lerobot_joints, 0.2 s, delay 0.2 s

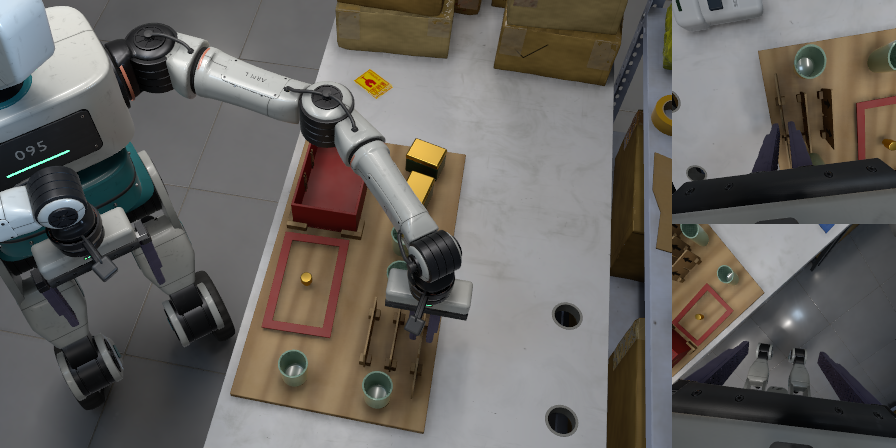R joints 118 11 -93 95 -62 90 -96, 373 17 261, 0 0 -100, 0 -100 0, 128. L joints 86 42 -88 44 -91 88 -39, 593 439 75, -1 0 -100, -67 -74 1, 16. Torso joints 300. Base. Camera 1016 66 1272, -48 25 -84, 50 87 -3
{"right_j1.pos": 118.1, "right_j2.pos": 10.8, "right_j3.pos": -92.8, "right_j4.pos": 95.2, "right_j5.pos": -62.3, "right_j6.pos": 90.1, "right_j7.pos": -96.2, "right_grip.pos": 100, "left_j1.pos": 86.1, "left_j2.pos": 41.6, "left_j3.pos": -88.3, "left_j4.pos": 44.1, "left_j5.pos": -91.2, "left_j6.pos": 87.6, "left_j7.pos": -39.5, "left_grip.pos": 13, "t1.pos": 300.5, "forward.pos": 0.0, "left.pos": 0.0, "turn_left.pos": 0.0}

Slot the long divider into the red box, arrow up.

{"right_j1.pos": 118.1, "right_j2.pos": 10.8, "right_j3.pos": -92.8, "right_j4.pos": 95.2, "right_j5.pos": -62.3, "right_j6.pos": 90.1, "right_j7.pos": -96.2, "right_grip.pos": 100, "left_j1.pos": 83.5, "left_j2.pos": 41.1, "left_j3.pos": -88.4, "left_j4.pos": 43.2, "left_j5.pos": -91.2, "left_j6.pos": 84.9, "left_j7.pos": -39.9, "left_grip.pos": 13, "t1.pos": 300.4, "forward.pos": 0.2, "left.pos": 0.0, "turn_left.pos": 0.0}
